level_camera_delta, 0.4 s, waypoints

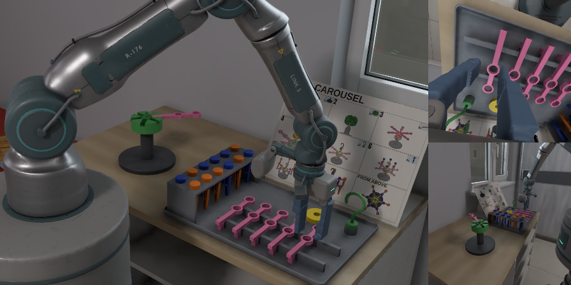R 229 770 1150, -1 100 0, -78 -1 62, 38. Base. Camera 835, 2 44 90, 100 -3 0

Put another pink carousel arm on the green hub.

R499500502 B500500500
